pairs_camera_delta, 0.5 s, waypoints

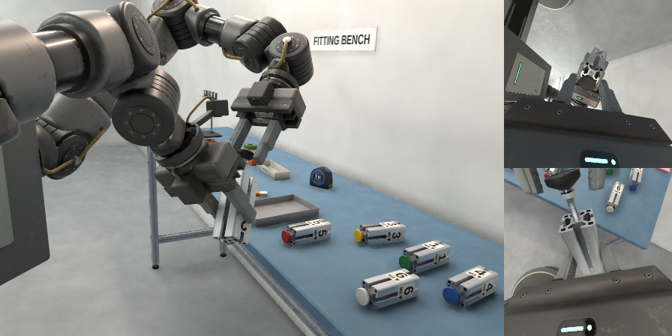R -26 68 621, 47 68 57, 83 -12 -54, 40. L -9 -22 662, -38 81 -44, 84 11 -53, 42. Camera 419, 2 -97 -26

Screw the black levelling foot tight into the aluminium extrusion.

R: position x=+0 y=-1 z=+0 rotation rx=+0.1 ry=+0.0 rz=-0.1 grip=-10 | L: position x=-1 y=-1 z=-1 rotation rx=+21.0 ry=-56.1 rz=+18.6
